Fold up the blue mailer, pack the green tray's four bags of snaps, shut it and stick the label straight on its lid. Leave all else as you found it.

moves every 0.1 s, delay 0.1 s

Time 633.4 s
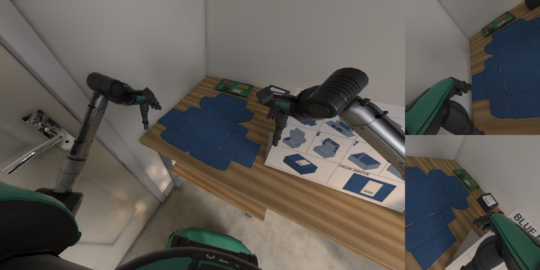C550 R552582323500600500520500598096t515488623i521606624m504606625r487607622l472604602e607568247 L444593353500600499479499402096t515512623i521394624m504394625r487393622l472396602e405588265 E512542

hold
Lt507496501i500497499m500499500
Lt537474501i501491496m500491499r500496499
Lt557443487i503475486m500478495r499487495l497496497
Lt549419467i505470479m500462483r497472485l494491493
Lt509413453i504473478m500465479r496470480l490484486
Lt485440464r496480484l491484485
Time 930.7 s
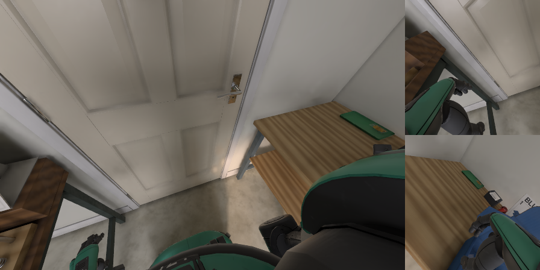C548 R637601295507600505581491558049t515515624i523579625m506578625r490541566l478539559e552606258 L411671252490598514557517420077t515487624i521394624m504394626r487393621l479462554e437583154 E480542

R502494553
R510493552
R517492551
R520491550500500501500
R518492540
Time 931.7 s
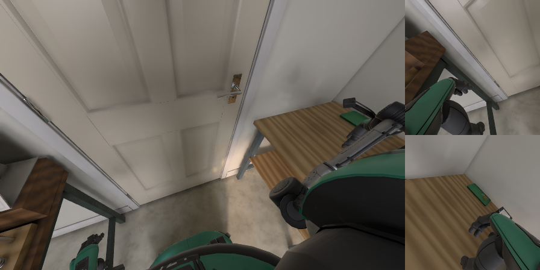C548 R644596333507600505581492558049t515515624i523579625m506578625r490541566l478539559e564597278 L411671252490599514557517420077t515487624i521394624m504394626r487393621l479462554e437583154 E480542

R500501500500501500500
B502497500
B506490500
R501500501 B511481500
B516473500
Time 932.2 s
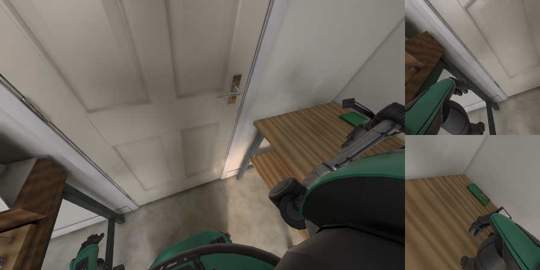C548 R644595333507600505582491557049t515515624i523579625m506578625r490541566l478539559e564598279 L412671253490598515557517420077t515487624i521394624m504394626r487393621l479462554e437583155 E480542

B520466500
B524459500
B528453500
B531448500
B533443500
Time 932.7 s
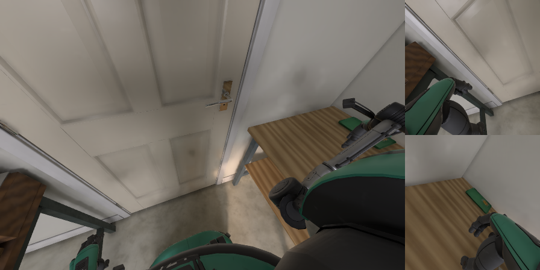C548 R644596333507600505582491557049t515515624i523579625m506578625r490541566l478539559e566598281 L411671252490598514557517420077t515487624i521394624m504394626r487393621l479462554e439583157 E480542

B535440500
B537438500
B537437500
B537437499
B536439499
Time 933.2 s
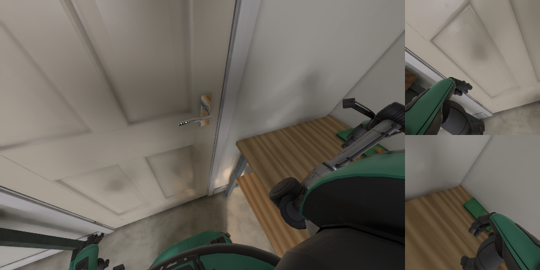C548 R644596333507600505582491557049t515515624i523579625m506578625r490541566l478539559e564598278 L411671252490599514557517420077t515487624i521394624m504394626r487393621l479462554e437583154 E480542

B534442500
B532446500
B529450500
B526456500
B522463500
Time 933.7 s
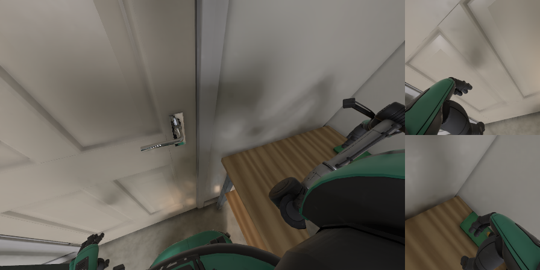C548 R644596333507600505582492557049t515515624i523579625m506578625r490541566l478539559e563598278 L411671252490599514557517420077t515487624i521394624m504394626r487393621l479462554e436583153 E480542

B518470500
B513477500
B509485500
hold
hold
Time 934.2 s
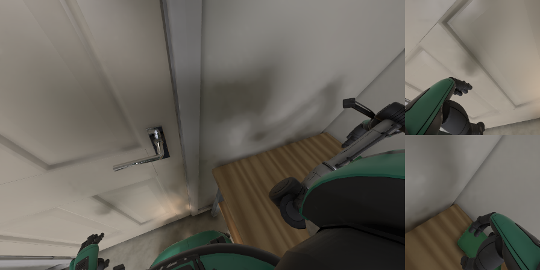C548 R643596333507600505582492557049t515515624i523579625m506578625r490541566l478539559e563597277 L411671252490599514557517420077t515487624i521394624m504394626r487393621l479462554e436582153 E480543

hold
hold
hold
hold
hold
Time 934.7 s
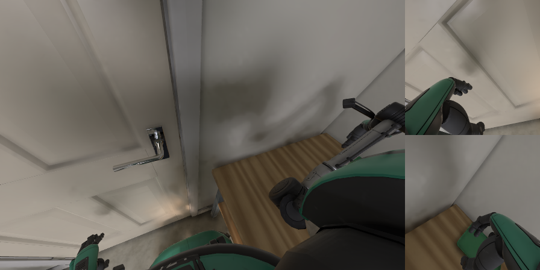C548 R644596333507600505582491557049t515515624i523579625m506578625r490541566l478539559e564598278 L411671252490599514557517420077t515487624i521394624m504394626r487393621l479462554e437583154 E480542

hold
R518504491496495496500
R537510483492489493500
R547513478490487492500
R547513478490486491500
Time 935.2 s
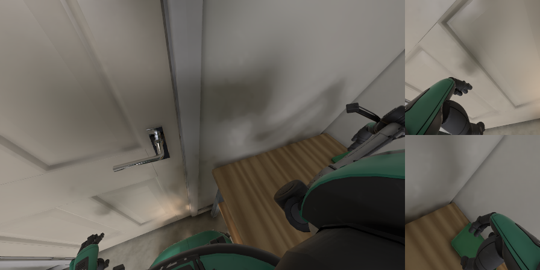C548 R651598329512599500577491563049t515515624i523579625m506578625r490541566l478539559e569598275 L411671252490599514557517420077t515487624i521394624m504394626r487393621l479462554e437583154 E480542

R546513478490486491500
R545512478490487491500
R545512478491487491500
R545513478491486490500
R545514478490486490500
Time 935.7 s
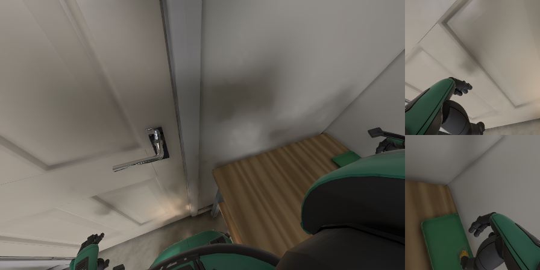C548 R673604319526596487561494579049t515515624i523579625m506578625r490541566l478539559e584595266 L411671252490599514557517420077t515487624i521394624m504394626r487393621l479462554e437583154 E480542

R543516479490488491500
R533523485494492494500
R521529491497496496500
R510521496499498498500
R503508499
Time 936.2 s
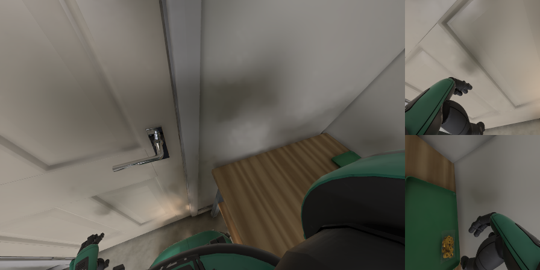C548 R694615309542589480543500590049t515515624i523579625m506578625r490541566l478539559e594590259 L411671252490598514557517420077t515487624i521394624m504394626r487393621l479462554e436583154 E480542

hold
hold
R501513499
R502525498
R501529497
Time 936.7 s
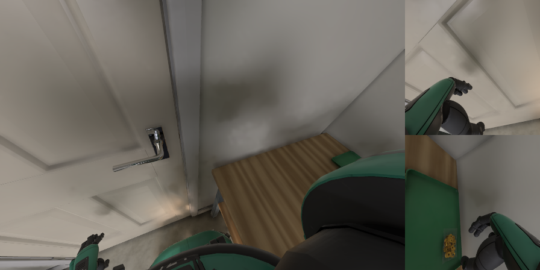C548 R696619309543588480542500591049t515515624i523579625m506578625r490541566l478539559e594590259 L411671252490599514557517420077t515487624i521394624m504394626r487393621l479462554e437583154 E480542

R501524498
R500519499
R500514500
R500508500
hold
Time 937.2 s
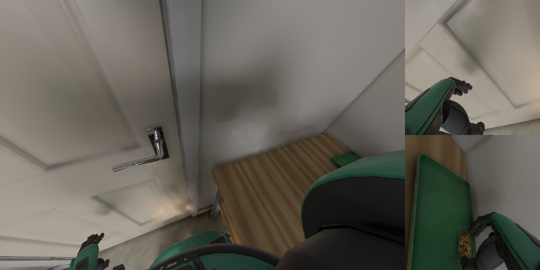C548 R696631308542588480542500591049t515515624i523579625m506578625r490541566l478539559e593591258 L411671252490599514557517420077t515487624i521394624m504394626r487393621l479462554e437583154 E480542

Ri501500500
hold
hold
hold
hold
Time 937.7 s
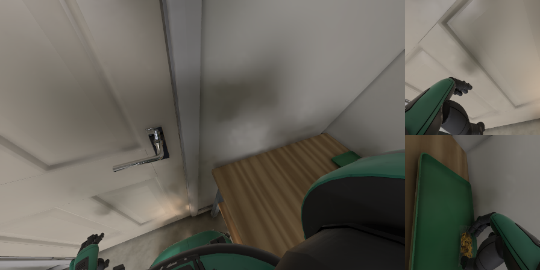C548 R696631308543588480542500591048t515515624i524579625m506578625r490541566l478539559e593591258 L411671252490599514557517420077t515487624i521394624m504394626r487393621l479462554e437583154 E480542

hold
Rt500506500i500495500m500495500
Rt500511500i500489500m500489500
Rt500512500i500488500m500489500
Rt500511500i500488500m500488500
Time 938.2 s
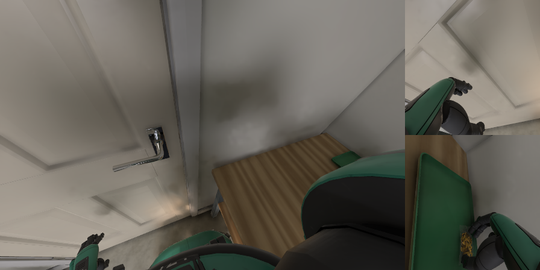C548 R696631308543588480542500591040t515520624i524576625m506573625r490541566l478539559e593591258 L411671252490599514557517420077t515487624i521394624m504394626r487393621l479462554e437583154 E480542

Rt500510500i500487500m500488500
Rt500511500i500486499m500493500
Rt500504500i500491499m500495500
Rt501505500i500491499
Rt501505498i499494498m500497499
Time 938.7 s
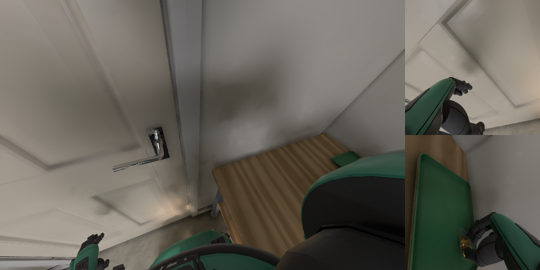C548 R696631308543588481542499591013t514533625i524563626m506559625r490541566l478539559e593591258 L411671252490599514557517420077t515487624i521394624m504394626r487393621l479462554e437583154 E480542

Rt501511497i499491498m500495498r500500498l501500498
Rt502515495i498490497m500492497r500500497
Rl501501497
Rt502510496i499493497r500500497
Rr500500497l500500498
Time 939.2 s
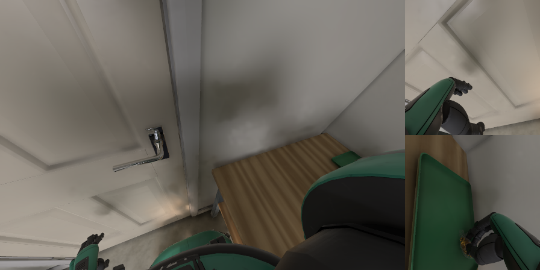C548 R696631308543588480542500591000t515540623i524557625m506554624r490540564l479539557e593591258 L411671252490599514557517420077t515487624i521394624m504394626r487393621l479462554e437583154 E480542

Rt501509497i499494498l500500498
Rr500500497l500500498
Rt501509497l500501498
Rr500501497l500501498
Rt500506498i499495498m500496498l500501498
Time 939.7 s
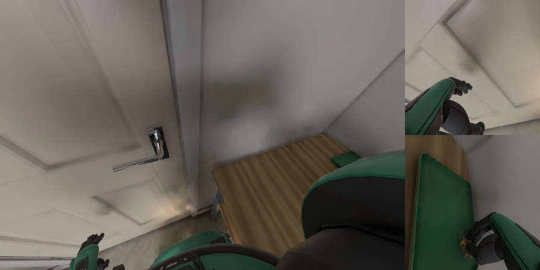C548 R696631308543588480542500591000t516541623i524556625m506554624r491540559l479540554e593591258 L411671252490599514557517420077t515487624i521394624m504394626r487393621l479462554e437583154 E480542

Rt500505499i499496499m500497499r499501498l500501498
Rt500503499m500498499
R500499499t500502499i499497499r499501499
R500498499t500501500m500499500r500501500l500500501
R500497500t499500500i500498499r500500502l501499502
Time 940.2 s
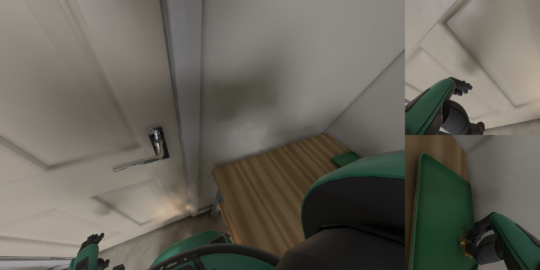C548 R696631308543588480542500591000t516540623i523556625m506553624r490542557l478542551e593591258 L411671252490599514557517420077t515487624i521394624m504394626r487393621l479462554e437583154 E480542

R500494500r500500503l501499503
R500490500t500499500i500499500m500501500r500499503l501499503
R499486500r500499503
R499482500l500499502
R499477499r500500502l500499502e500499503
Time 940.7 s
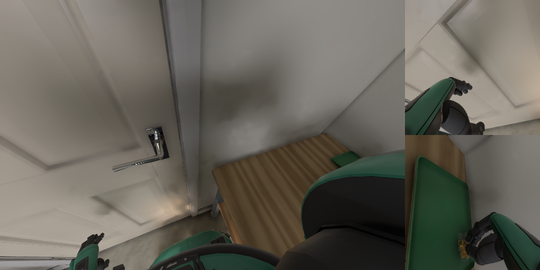C548 R696627308543588480542500591000t515539624i523555625m506554625r490541561l479540555e593591258 L411671252490599514557517420077t515487624i521394624m504394626r487393621l479462554e437583154 E480542

R499471499i500501500r500500502
R498471500l500500502
R499482500i500499500r500500501
Rt500502500m500499500
Rt500503500r500500499l501500499
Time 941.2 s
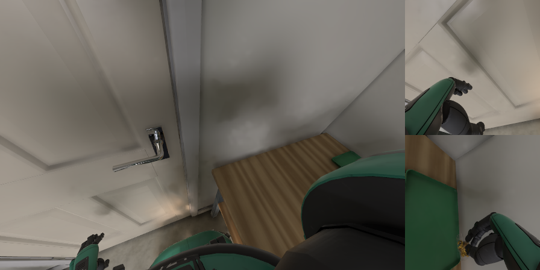C548 R695615308543588480542500591001t515539624i523556625m506554625r490541563l478539558e594590259 L411671252490599514557517420077t515487624i521394624m504394626r487393621l479462554e437583154 E480542

Rt500502500r500500498l501500498
hold
R499499500
Rr500500501
Rt500499500l500500501
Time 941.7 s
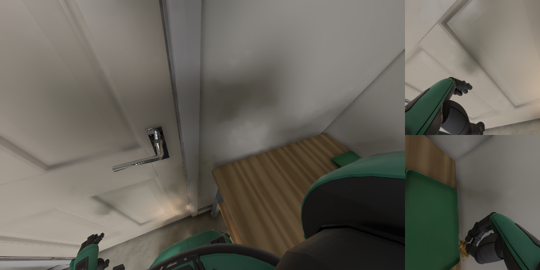C548 R695615308543588480542500591000t515540624i524555625m506553625r490541562l479539556e594590259 L411671252490599514557517420077t515487624i521394624m504394626r487393621l479462554e437583154 E480542

hold
Rr500500501l500500501
Rr500500501l500500501
R499499500r500500501
R487494506503504502500r500500501
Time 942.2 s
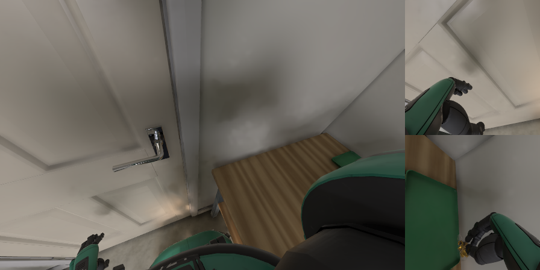C548 R695615308543588480542500591000t515539624i524554625m506553625r490541563l479539557e594590259 L411671252490599514557517420077t515487624i521394624m504394626r487393621l479462554e437583154 E480542

R471488514506508505500
R461484519508511507500
R459483520509511508500l500500501
R459484521509511508500
R459484520508512508500
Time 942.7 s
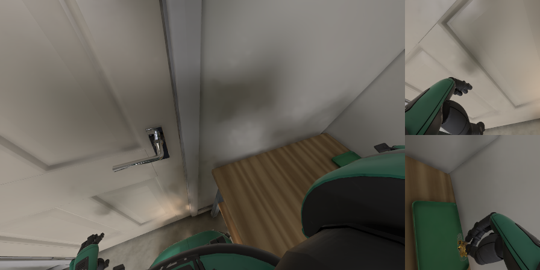C548 R681609314533593485554495584000t515539624i523554625m506553625r490541564l478539558e586595263 L411671252490599514557517420077t515487624i521394624m504394626r487393621l479462554e437583154 E480542

R459484520508512509500
R459484520509511509500
R459484520509511508500
R459484520508512508500
R459484520508512508500
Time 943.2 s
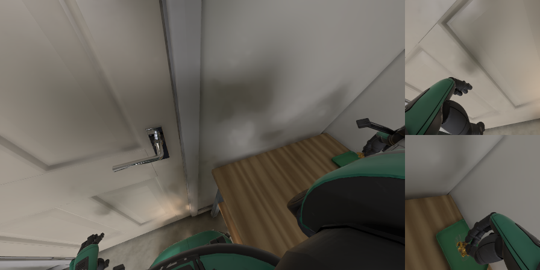C548 R661602324519598494569491572000t515539624i523554625m506553625r490541564l478539558e573598271 L411671252490599514557517420077t515487624i521394624m504394626r487393621l479462554e437583154 E480542

R460485520508511508500
R472489514506507506500
R488495506502503503500
hold
hold
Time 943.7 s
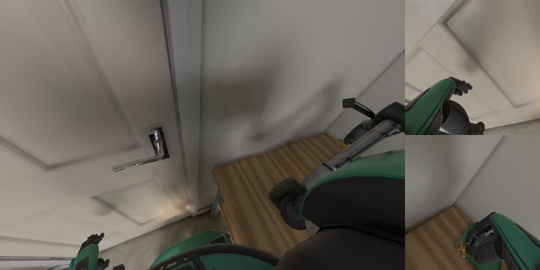C548 R643595333507600505582491557000t515539624i523554625m506553625r490541564l478539558e564598278 L411671252490599514557517420077t515487624i521394624m504394626r487393621l479462554e437583154 E480542

hold
Rt500498500i500502500m500503500r500500502l501500501
hold
Rt500498501m500503501
hold
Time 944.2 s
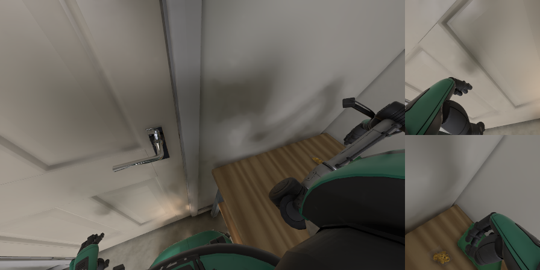C548 R643595333507600505582491557002t515538624i523555625m506555625r490541565l479539559e564598278 L411671252490599514557517420077t515487624i521394624m504394626r487393621l479462554e437583154 E480542

hold
R499509501499500501500t500498500i500503500m500502500
R497519502498499503500t500493500i500508500m500508500
R497524502498499504500t500487500i500513501m500513500
R497524503498499503500t500484500i500516500m500516500
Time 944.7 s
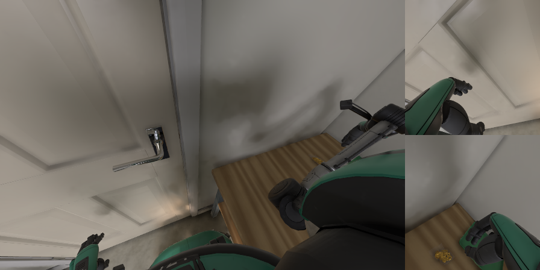C548 R642599333505600503581494558010t515534625i523559625m506559625r490541566l479539559e563598277 L411671252490599514557517420077t515487624i521394624m504394626r487393621l479462554e437583154 E480542

R497523503498500503500t500482500i500517500m500517500
R497523502498500503500i500512500
R498520501
R499518500
R499517500
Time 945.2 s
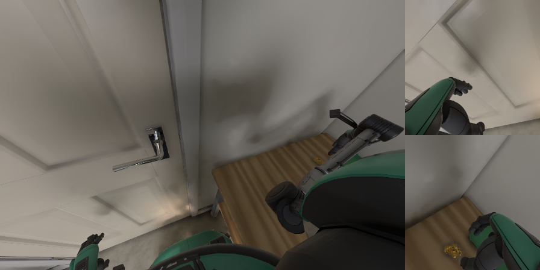C548 R641611334500600500581500558053t514513625i523580626m506581626r490541566l479539559e561599275 L411671252490599514557517420077t515487624i521394624m504394626r487393621l479462554e437583154 E480542

R499517500
R499517501
R499516501
R499511500
hold
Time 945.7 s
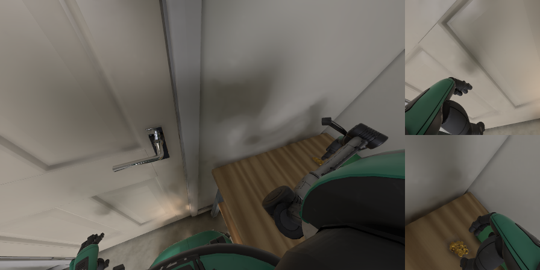C548 R640620335500600500581500559054t514512625i523581626m506581625r490541566l479539559e558601273 L411671252490599514557517420077t515487624i521394624m504394626r487393621l479462554e437583154 E480542

hold
hold
hold
R500515501
R499528502
R499529502
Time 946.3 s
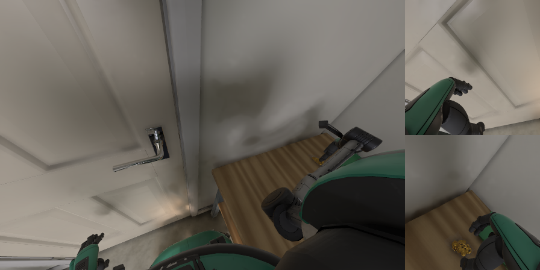C548 R640625335500600500581500559054t514512625i523581626m506581625r490541566l479539559e558601272 L411671252490599514557517420077t515487624i521394624m504394626r487393621l479462554e437583154 E480542

R500520501
R500510500
hold
R500500499
hold
Rt501505500i500497500m500497500
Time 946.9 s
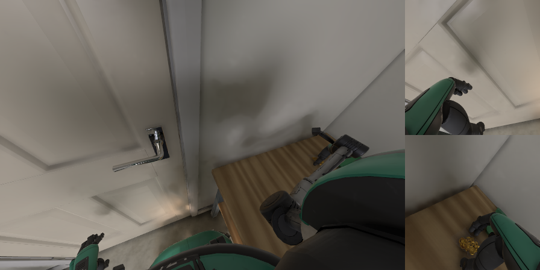C548 R640632335500600500581500559054t514512625i523581626m506581625r490541566l479539559e556602270 L411671252490599514557517420077t515487624i521394624m504394626r487393621l479462554e437583154 E480542

Rt501507500i500495500m500495500
Ri500495500m500495500
Rt500505500i500494500m500495500
Rt500504500i500494500m500495500
Rt500504500i500494500m500495500
